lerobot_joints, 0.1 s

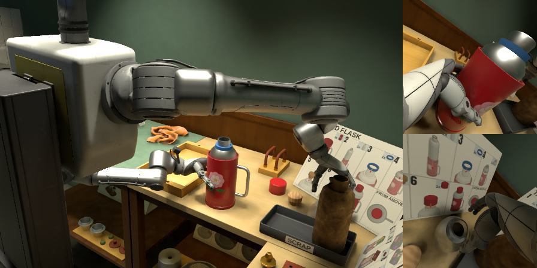R joints 73 54 -96 65 -120 65 -77, 715 -420 122, -1 1 -100, 49 -87 -1, 88, tips 10 -1 134, 26 103 136, 7 103 135, -11 43 71. L joints 6 14 -47 94 -19 -16 111, 549 -73 101, 19 -92 -34, -98 -20 0, 104, tips 9 11 132, 25 -111 134, 7 -111 136, -11 -109 132. Torso joints 849. Base. Camera -387 -760 752, 71 59 -38, 65 -76 3
{"right_j1.pos": 72.9, "right_j2.pos": 54.0, "right_j3.pos": -95.7, "right_j4.pos": 65.1, "right_j5.pos": -120.3, "right_j6.pos": 64.5, "right_j7.pos": -77.0, "right_grip.pos": 84, "right_thumb_x.pos": 10.2, "right_thumb_y.pos": -0.8, "right_thumb_z.pos": 133.6, "right_index_x.pos": 25.5, "right_index_y.pos": 102.9, "right_index_z.pos": 135.6, "right_middle_x.pos": 6.8, "right_middle_y.pos": 103.1, "right_middle_z.pos": 135.3, "right_ring_x.pos": -11.0, "right_ring_y.pos": 43.2, "right_ring_z.pos": 71.2, "left_j1.pos": 6.1, "left_j2.pos": 13.6, "left_j3.pos": -47.2, "left_j4.pos": 94.2, "left_j5.pos": -18.7, "left_j6.pos": -16.4, "left_j7.pos": 111.3, "left_grip.pos": 100, "left_thumb_x.pos": 8.6, "left_thumb_y.pos": 11.4, "left_thumb_z.pos": 132.1, "left_index_x.pos": 25.4, "left_index_y.pos": -110.8, "left_index_z.pos": 134.3, "left_middle_x.pos": 7.0, "left_middle_y.pos": -110.6, "left_middle_z.pos": 135.7, "left_ring_x.pos": -10.5, "left_ring_y.pos": -109.4, "left_ring_z.pos": 132.0, "t1.pos": 849.5, "forward.pos": 0.0, "left.pos": 0.0, "turn_left.pos": 0.0}

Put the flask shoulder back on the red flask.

{"right_j1.pos": 72.8, "right_j2.pos": 53.7, "right_j3.pos": -95.7, "right_j4.pos": 64.7, "right_j5.pos": -120.6, "right_j6.pos": 64.2, "right_j7.pos": -77.0, "right_grip.pos": 84, "right_thumb_x.pos": 10.5, "right_thumb_y.pos": -1.1, "right_thumb_z.pos": 133.5, "right_index_x.pos": 25.6, "right_index_y.pos": 102.9, "right_index_z.pos": 135.5, "right_middle_x.pos": 6.8, "right_middle_y.pos": 102.9, "right_middle_z.pos": 135.3, "right_ring_x.pos": -11.0, "right_ring_y.pos": 43.8, "right_ring_z.pos": 70.4, "left_j1.pos": 6.2, "left_j2.pos": 13.6, "left_j3.pos": -47.2, "left_j4.pos": 94.1, "left_j5.pos": -18.7, "left_j6.pos": -16.4, "left_j7.pos": 111.2, "left_grip.pos": 88, "left_thumb_x.pos": 7.6, "left_thumb_y.pos": -29.5, "left_thumb_z.pos": 133.1, "left_index_x.pos": 23.2, "left_index_y.pos": -73.2, "left_index_z.pos": 136.3, "left_middle_x.pos": 5.2, "left_middle_y.pos": -90.7, "left_middle_z.pos": 135.1, "left_ring_x.pos": -10.4, "left_ring_y.pos": -101.4, "left_ring_z.pos": 133.2, "t1.pos": 849.5, "forward.pos": 0.0, "left.pos": 0.0, "turn_left.pos": 0.0}
